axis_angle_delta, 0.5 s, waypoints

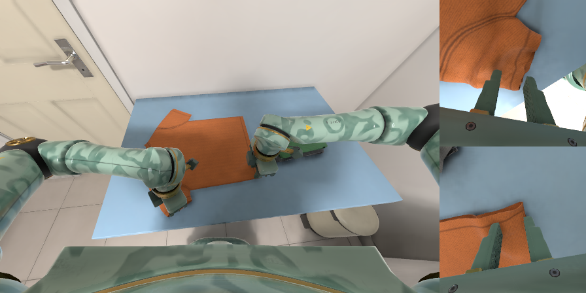R 377 -127 35, 1 0 -100, -99 -13 -1, 30. L 264 147 35, -13 15 -98, -80 -60 1, 30. Base. Head 0 56. Camera 159 0 507, 56 0 -83, 0 -100 0

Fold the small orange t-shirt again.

right position: 0.1 -0.1 -1.9; rotation: -0.24 -0.25 0.94 0.8
left position: 0.3 -0.3 -1.8; rotation: -0.80 -0.59 -0.05 4.6
base: 0.0 0.0 0.0
head: 0.2 0.0
